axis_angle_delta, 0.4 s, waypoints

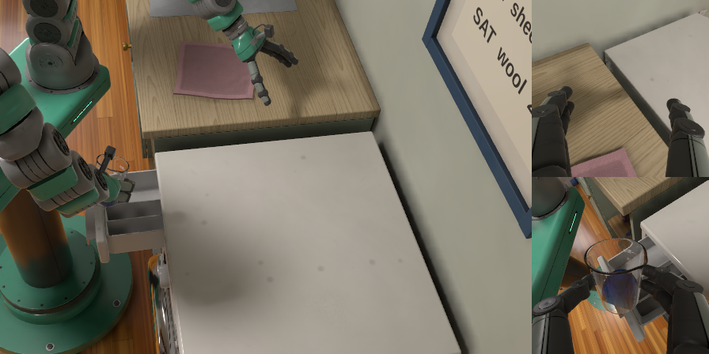R 369 -68 914, -24 62 -75, 97 15 -18, 61, tips 0 -43 146, 12 36 147, -12 35 147. L 586 347 969, 74 1 -67, 0 -100 -1, 126, tips 0 75 146, 12 -74 147, -12 -74 147. Camera 919 -725 2031, -18 59 -79, 91 40 9

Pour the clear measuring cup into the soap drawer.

right position: 0.0 -0.2 -0.8; rotation: -0.99 0.13 0.00 17.2; gripper: 4.6; thumb: 0.0 2.4 -0.4; index: 0.0 -1.9 -0.3; middle: 0.0 -1.8 -0.3
left position: 0.0 0.0 0.0; rotation: -0.56 -0.58 -0.58 0.1; thumb: 0.0 0.0 0.0; index: 0.0 0.0 0.0; middle: 0.0 0.0 0.0
